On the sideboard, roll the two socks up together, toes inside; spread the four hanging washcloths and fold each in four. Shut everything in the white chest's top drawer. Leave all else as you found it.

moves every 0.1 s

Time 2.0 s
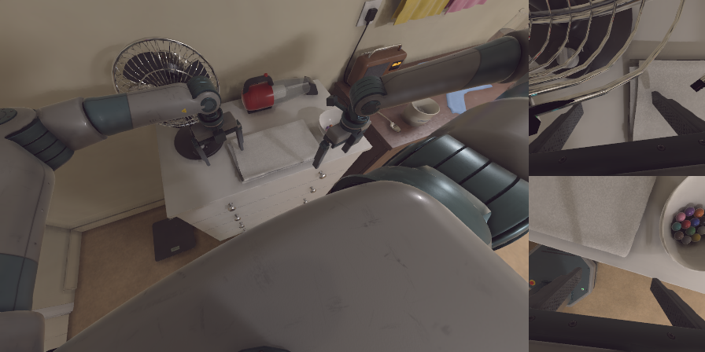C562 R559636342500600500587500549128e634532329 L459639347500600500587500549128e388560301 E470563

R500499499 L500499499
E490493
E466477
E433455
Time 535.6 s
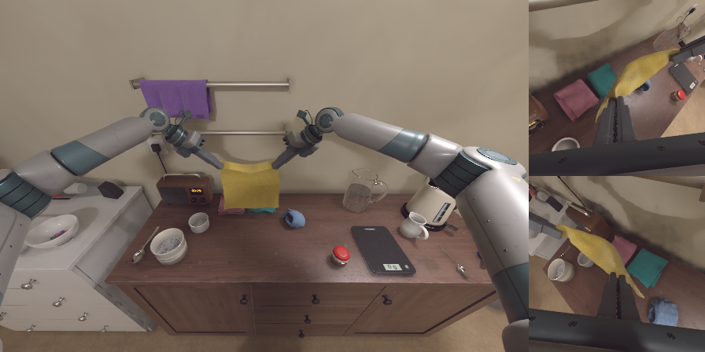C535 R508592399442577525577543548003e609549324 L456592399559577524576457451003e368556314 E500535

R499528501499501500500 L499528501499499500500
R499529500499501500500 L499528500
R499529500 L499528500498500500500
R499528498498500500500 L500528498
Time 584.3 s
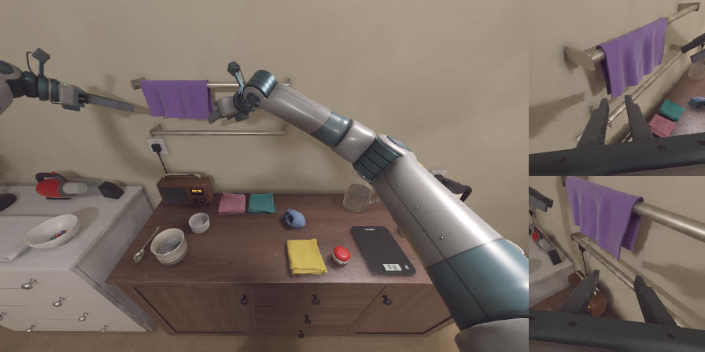C535 R455546417441546566575501566065e566547337 L376539421562542566572500431030e355540299 E500535

R490485507504498502500
hold
hold
hold
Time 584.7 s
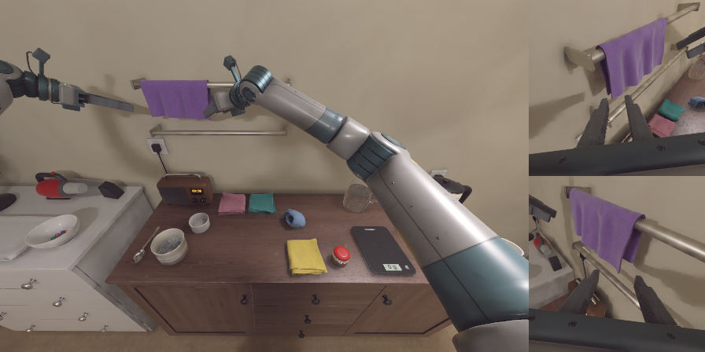C535 R452542419439543567574500568065e563546337 L376538421562542566572500431030e355540299 E500535

hold
hold
hold
R500500500500500500495 L504500500
R498501502 L506502502
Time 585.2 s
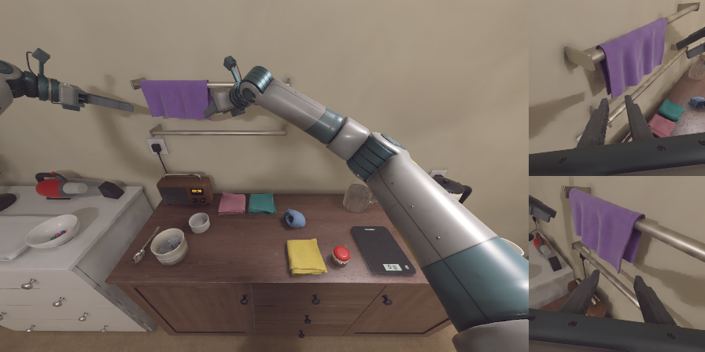C535 R452542419439542567574500567060e563546337 L376539421562542566572500431030e355540299 E500535

R496502504500500500495 L508504505
R494504505 L509505508
R493504506501500500495 L510506509
R493504507 L511506509
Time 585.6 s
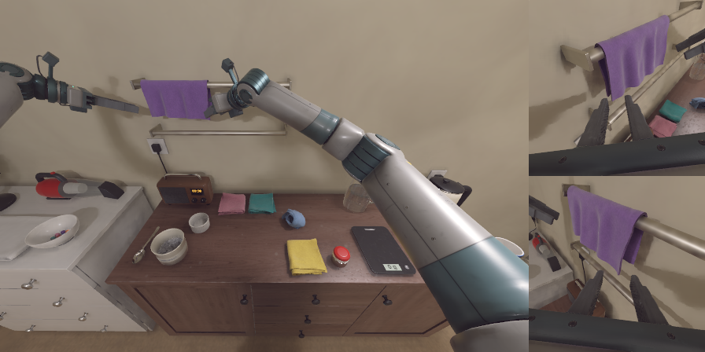C535 R450544422439543567574500568050e560547337 L379541424562542566572500431030e357541302 E500535

R493504507501500501495 L510506509
R493505508 L510505508
R492505508500500500495 L511505508
R492505508 L512505509
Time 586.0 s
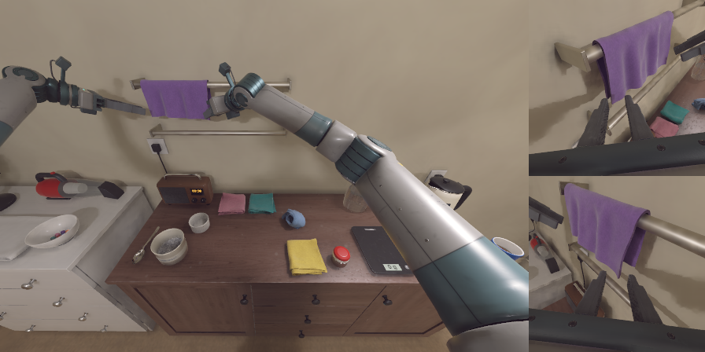C535 R447546425439542567574500568040e556548337 L382543428562542566572500431030e359542305 E500535

R492505508500501500495 L511505509
R492505508 L511505509
R492505509500500500495 L512505508
R492505509500500500500 L512505508
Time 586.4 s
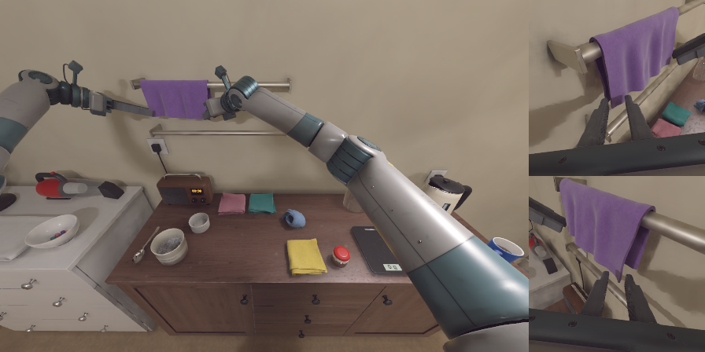C535 R443549429439542567574500567030e551548337 L385546432562542566572500431030e362543308 E500535

R492505508 L511505508
R492505508 L511505508
R494504506 L509504506
R495503504 L508502504
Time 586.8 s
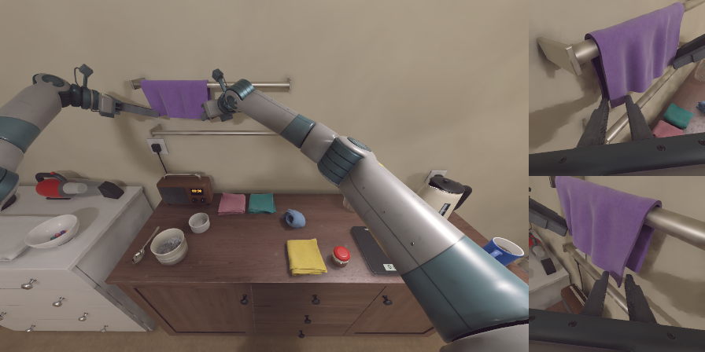C535 R440551433439542567574500567030e545548337 L389548435562542566572500431030e365544311 E500535

hold
hold
L502499498
hold
hold
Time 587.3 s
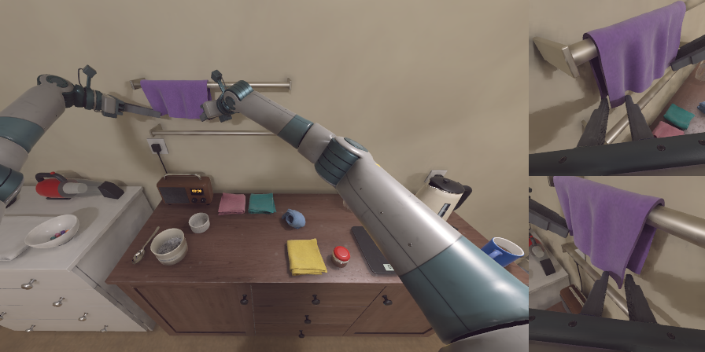C535 R439551433439542567574500567030e544548337 L390549436562542566572500431030e366544311 E500535

hold
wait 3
R502498498500500500495 L501499497500500500495
hold
R502499498500500500495 L501499497500500500495
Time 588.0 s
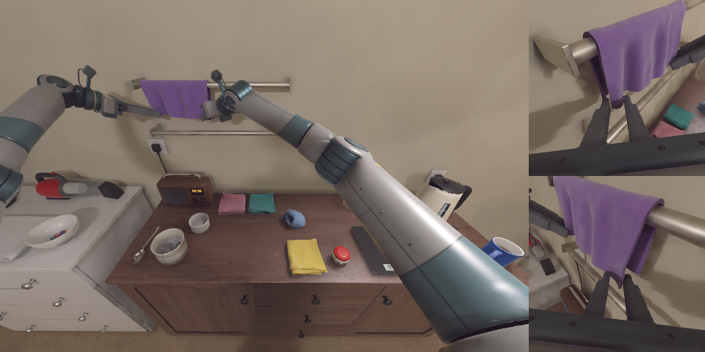C535 R439551433439542567574500567020e544548337 L390549436562542566572500431020e366544311 E500535

L502498498
R502499498500500500495 L502498498500500500495
hold
R501498498500500501495 L502498498500500500495
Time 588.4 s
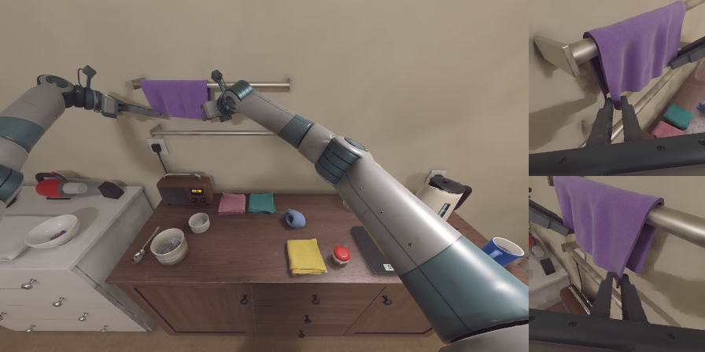C535 R439551433439543567574500567010e544548337 L390549436563542565572500431011e366544311 E500535

hold
R501499498501500500497 L502499498500500500497
hold
R502499498500500500497 L502499498500500500497
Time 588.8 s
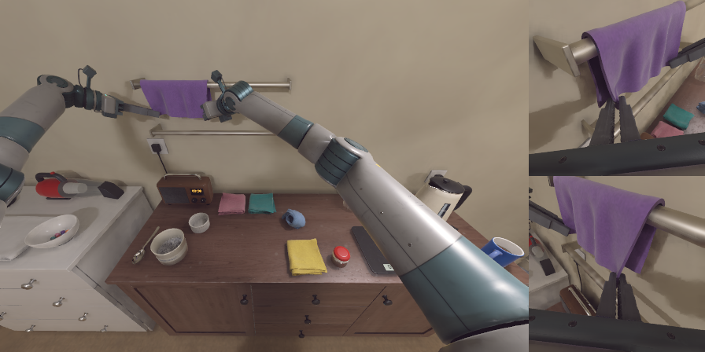C535 R439551433439542567574500567003e544549337 L390549436563542565572500431007e366544311 E500535

hold
hold
hold
hold
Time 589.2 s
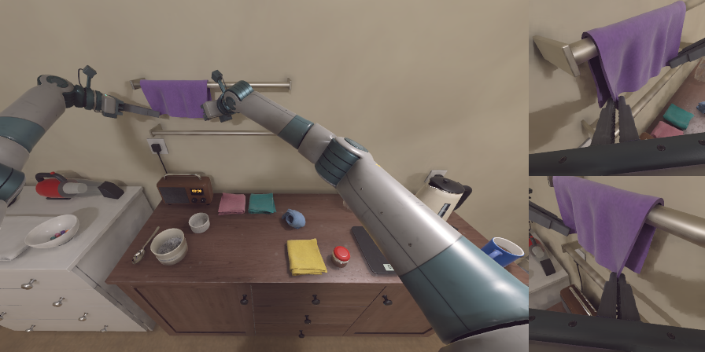C535 R439551433439542567574500567003e544548337 L390549436563542565572500431007e366544312 E500535

R501499498500500500505
hold
hold
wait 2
R502493493 L501494492
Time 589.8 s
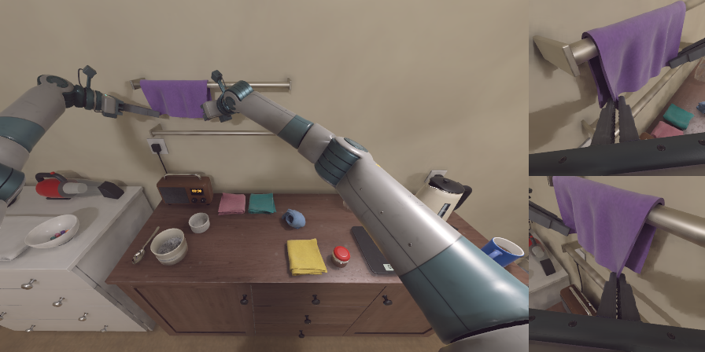C535 R439552433439542567574500567003e544548337 L390549436563542565572500431007e366544312 E500535

R502487487499500500500e501492500 L501489485499500500500
R502479480498500500500e503487500 L501482477498500500500
R502474475497500500500e505483499 L501478471497500500500
R503472473496500500500 L501475469497500500500e485488482
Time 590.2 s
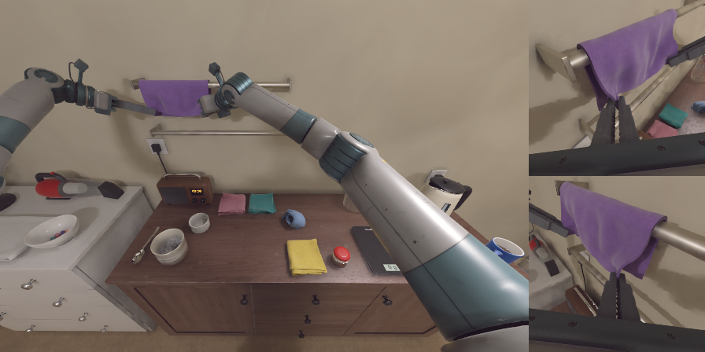C535 R439546428439543566574502567003e547545337 L389544430563544564572498431007e361542306 E500535

R503473472496500500500 L501475468496500500500
R502472472496499500500 L501476469496500500500
R503472473496499500500 L501476470496500501500
R504471474497500500500 L502474472
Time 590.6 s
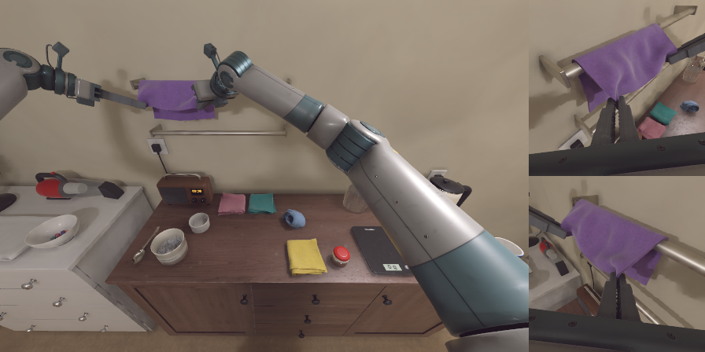C535 R440536418439547564574505567003e549538336 L389536419562547563573495432007e355538299 E500535

R504471474497500500500 L503472473498500500500
R504470474 L504470473498500500500
R505470475498500500500 L504469474498500500500
R505470475 L504469475498500500500
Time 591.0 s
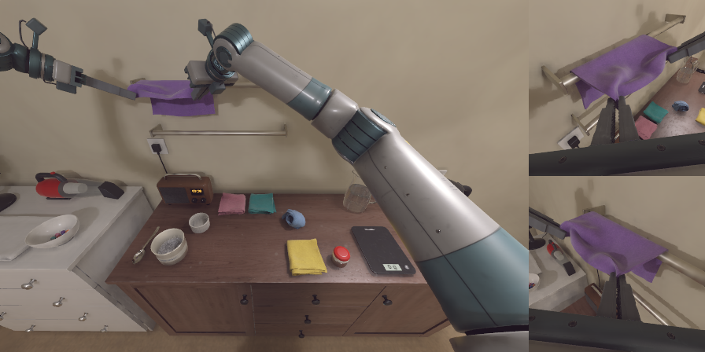C535 R441526410439548563574507567003e551532335 L389526410562549562573494432007e352534294 E500535

R505470475498501500500 L505470475
R505470475 L504471475498500500500e498486491
R505470475498501500500 L504470474
R505470474e499477494 L504469474498500500500
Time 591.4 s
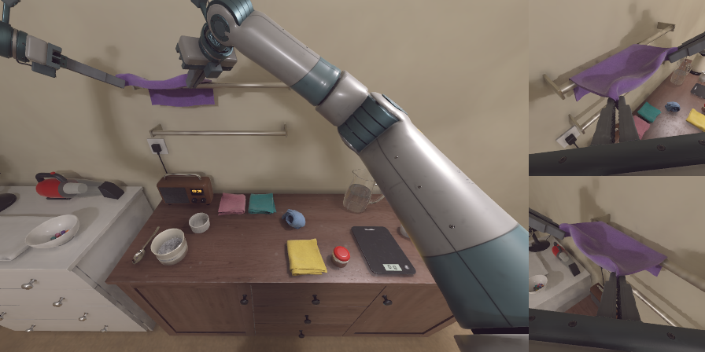C535 R442515401440550563575508566003e552524334 L390515402562550561573492432007e350529290 E500535

R506470475498500500500e500477493 L506469475
R507470475498500500500 L507470476498499500500
R509470477498501500500 L508470477
R510470477 L509470477499499501500
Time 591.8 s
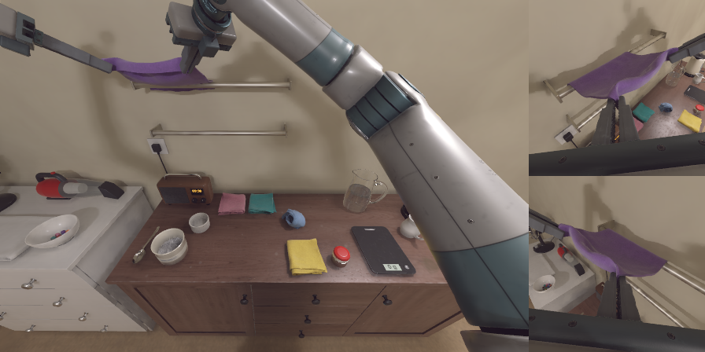C535 R444505393440551562575509565003e553516331 L392505393561551560574491433007e350525287 E500535

R511469477499501500500 L510469477499499501500
R512470477498501500500 L511469477
R512469477498501500500 L512469477498499500500
R512470477498501500500 L513470477
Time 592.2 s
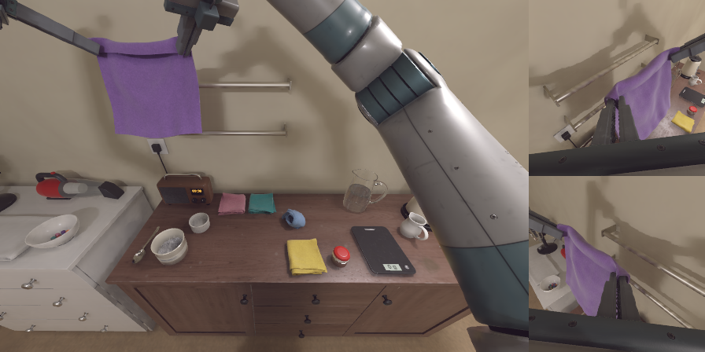C535 R447494385441552562576510564003e554509328 L395494386560552561575490434007e351519286 E500535

R514473479498502500500 L514474478498499500500e504483496
R520486484497502500500 L520486484497499500500
R527501490495501500500 L526501490495499500500
R530515497494500500500 L530514498493499500500
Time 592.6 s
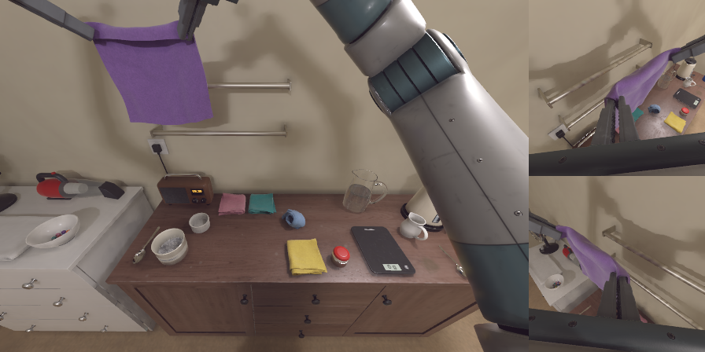C535 R453488379442555561577512562003e558505327 L401489380559555559576488436007e352515285 E500535

R531522503493500500500 L531522503493500500500
R529526505493500500500e524517506 L530525505493500500500
R527526504493500500500e522518506 L527526504494500500500
R527525503493500500500e522519506 L526524502494500500500
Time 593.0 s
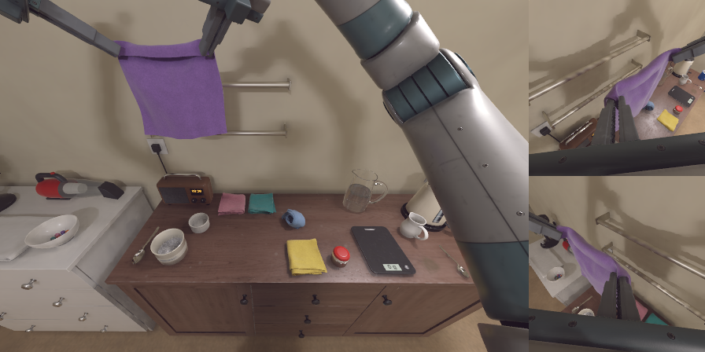C535 R463497381442559556577518561003e567510328 L411497381559560554576482438007e352517287 E500535

R528525502493500500500 L527524502494500500500
R528525504494500500500 L528525503494500500500
R528526505494500500500 L528526505494500500500
R527527505494500500500 L527527505494501500500
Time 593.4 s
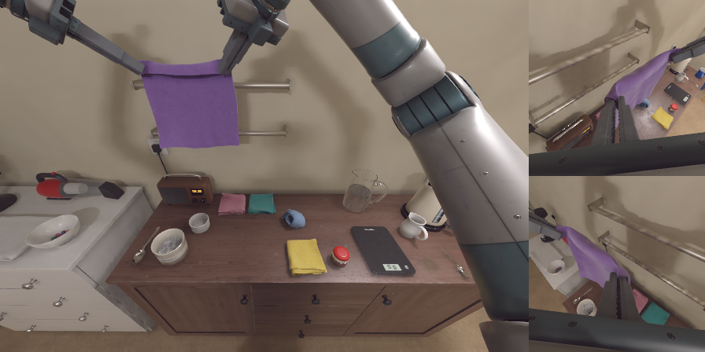C535 R473507383442563551577522559003e575518331 L421507383559564550576478439007e354519291 E500535

R525528504494500500500 L525528505495501500500e506505511
R523530505494500499500 L523529504495500500500
R520531505494500499500 L520530504495500500500
R518531505495500500500 L518531505495500500500
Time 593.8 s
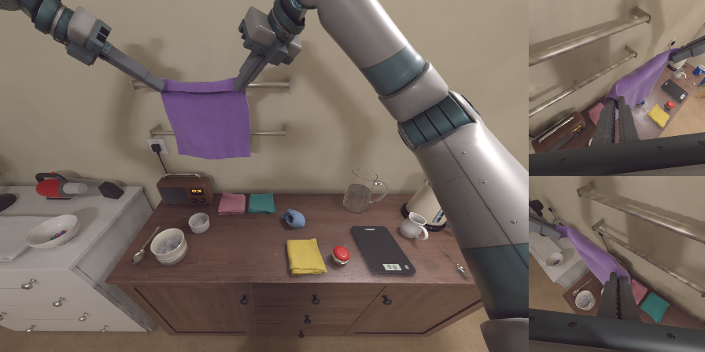C535 R481517385442567547577526558003e582526331 L429518385559567545576474440007e355521294 E500535

R517533506495500500500 L517532506495500500500
R517533507495500500500 L517533506496500500500
R516533506495500500500 L516533506496500500500
R515533506496500500500 L515533506496500500497e504509509
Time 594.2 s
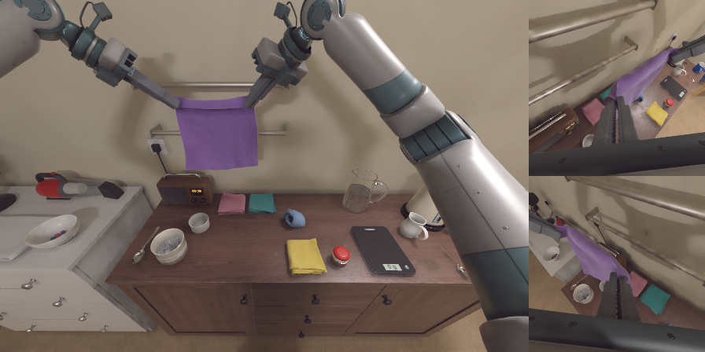C535 R487530387442570542577530556003e587535332 L434530388559570541576470442005e356525297 E500535

R515533506496500500500 L515533506496500500500
R515533506496500500500e512521499 L515532506496500500500
R516533506496500500500 L515533506496500500505
R516533506496500500500 L515533506496500500500
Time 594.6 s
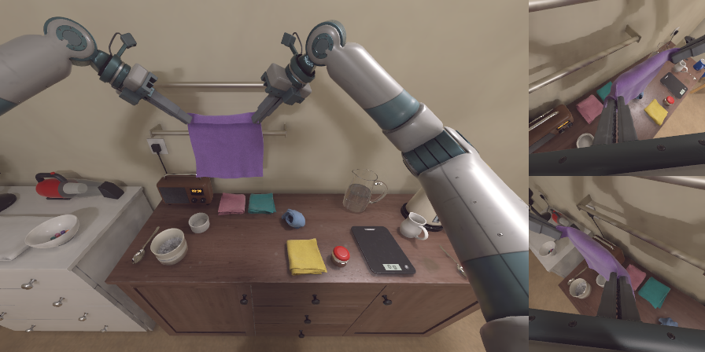C535 R492542390442572539577533554003e592542331 L440542390559572537576467444005e358529300 E500535

R515533506495500500500 L515533506496500500500
R515533506495500500500 L515533506496500500500
R515533506496500500500 L515533506496500500500
R515534506496500500500 L515532506496499500500e510509514
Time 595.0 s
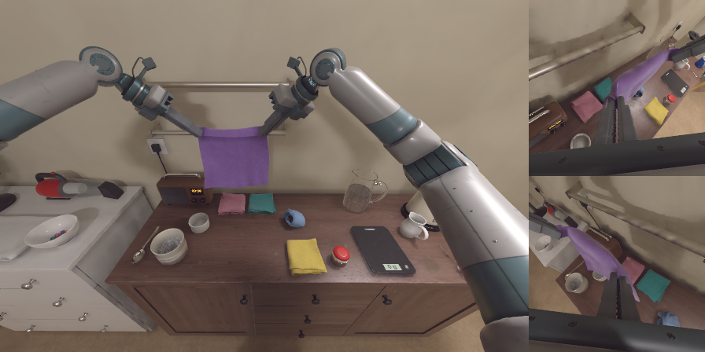C535 R497555393442574534577536553003e596550330 L445555393559574533576464445005e360533304 E500535

R515533506496500500500 L515533506496499500500e510508513
R515533506496500500500 L515532506496500500500
R515533506496500500500 L514533506496500500500
R515533506496500500500 L514532506496500500500
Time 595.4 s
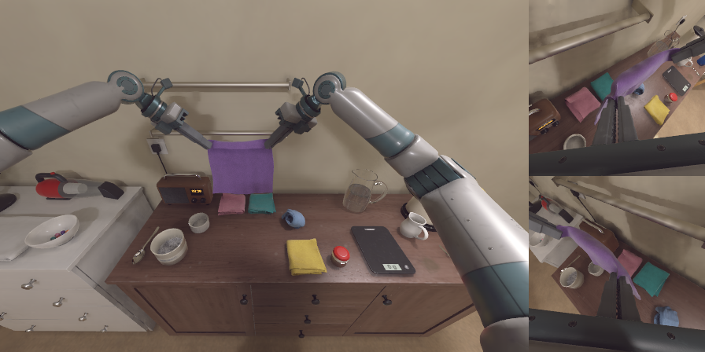C535 R502567395442576531577538551003e599558329 L450567396559575529576461447005e363537308 E500535

R515532506496501500500 L514532506496500500500
R512526505497501500500 L512527504497500500500
R509519503497500500500 L509519503498499500500
R505510501 L505509501
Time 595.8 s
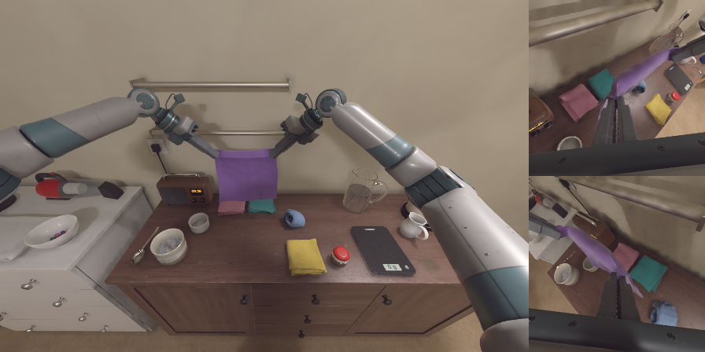C535 R506577397442577527577541549003e601564327 L454578398559577526576459449005e366541311 E500535

L502503499499500500500
L501500498
hold
hold
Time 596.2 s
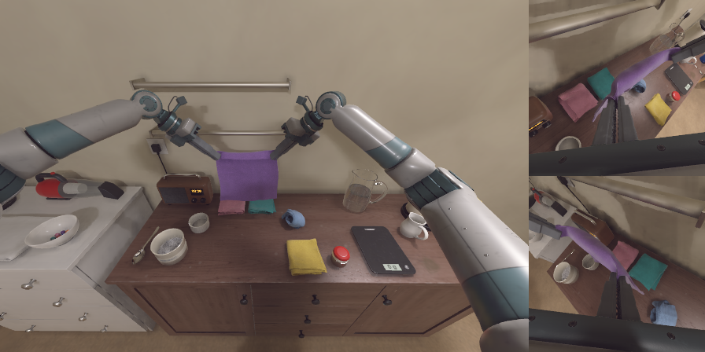C535 R507579398442577527577541549003e601564327 L454579398559577525576459449005e366542312 E500535

hold
R501499498
L500499499
hold
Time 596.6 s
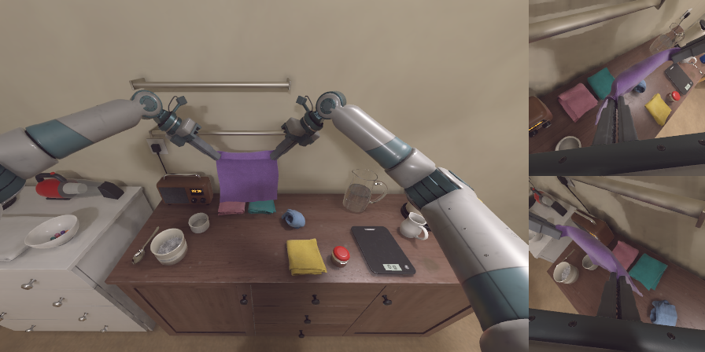C535 R507579398442577527577541549003e601564327 L454579398559577525576459449005e366542312 E500535

L500498499
L500498499
hold
hold
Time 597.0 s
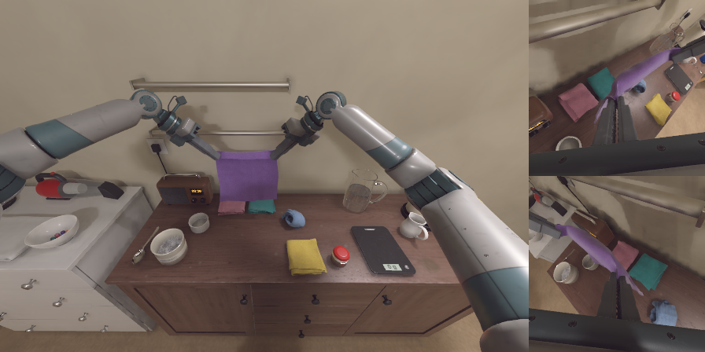C535 R507579398442577527577541549003e601564327 L454579398559577525576459449005e366542312 E500535

hold
hold
hold
hold
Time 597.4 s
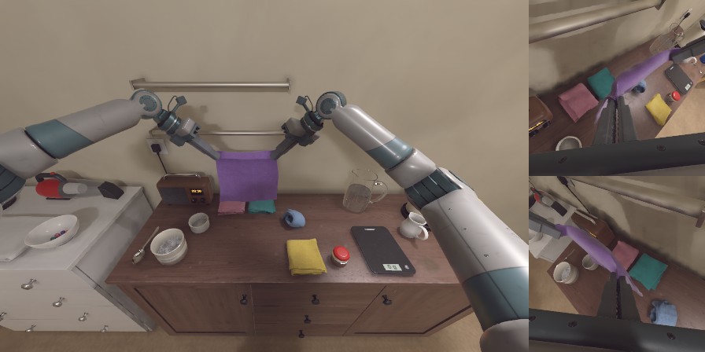C535 R507579398442577527577541549003e601564327 L454579398559577525576459449005e366542312 E500535

hold
R500500499 L501500499
R500504499 L501505499
R500511499 L501511499
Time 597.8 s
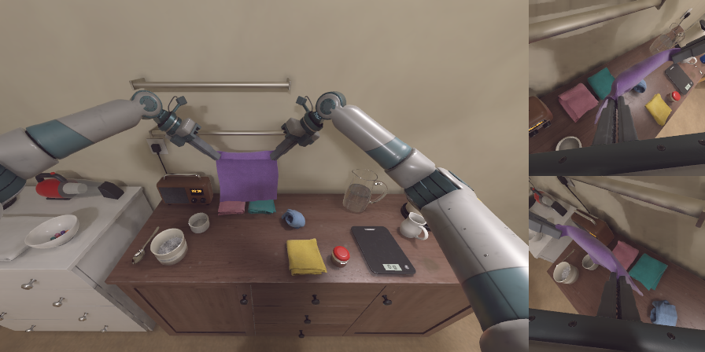C535 R507579398442577527577541549003e601565327 L454579398559577525576459449005e366542312 E500535

R501518500499500501500 L501518499499500500500
R501524500e501513497 L501524500e504509503
R501528500499501501500 L502527500498499500500
R500528500 L502528500
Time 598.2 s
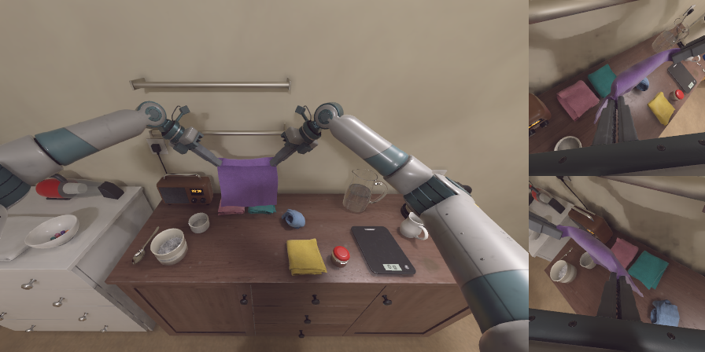C535 R506587398442577526577542548003e602569326 L454588399559577524576458450005e366545312 E500535

R500528500499501500500 L502528500
R500528500498500500500 L502528500499500500500
R500528499 L502528499
R500528499 L502528499498500500500
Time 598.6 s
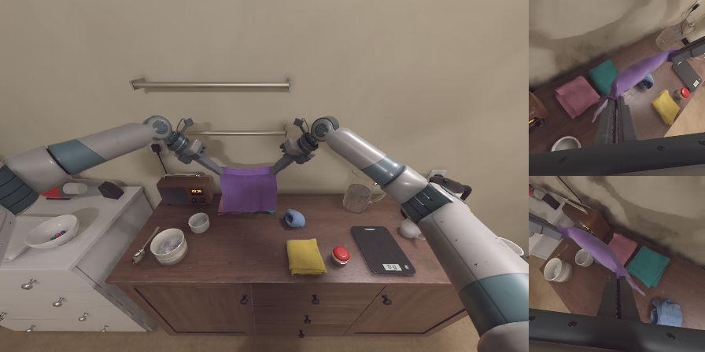C535 R506598399442578525577543547003e602575325 L455598399559578523576457451005e367551313 E500535

R500528497499500500500 L502528497
R500528495498500500500 L501528495498500500500e504512504
R501528493 L501527493498500500500
R501527492498500501500 L500527492498500500500
